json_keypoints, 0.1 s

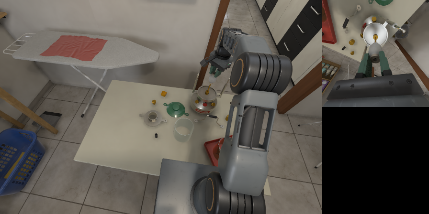R 621 -12 283, 0 0 -100, 70 71 0, 22. Base. Camera 11 177 812, 56 8 -83, 15 -99 0
{"arm": {"points": [621.3, -12.5, 402.8, 606.2, -27.1, 282.7, 635.8, 3.1, 282.8]}, "base": [0.0, 0.0, 0.000]}

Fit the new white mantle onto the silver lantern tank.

{"arm": {"points": [621.3, -12.5, 396.7, 607.1, -26.1, 276.7, 634.9, 2.2, 276.7]}}
